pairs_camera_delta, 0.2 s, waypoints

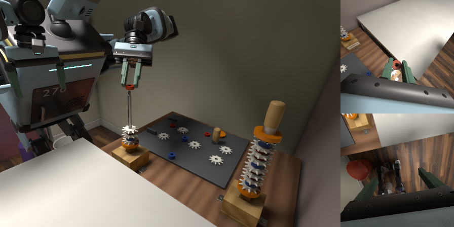R -387 -75 561, -7 90 43, -56 32 -76, 110. L -116 -89 533, -6 94 -34, -100 -7 -2, 24. Base. Camera 1208, 7 -90 -43

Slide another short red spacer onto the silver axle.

L: position x=-1 y=+5 z=+0 grip=-23 | base forward=+0 left=+0 turn_left=+0.0
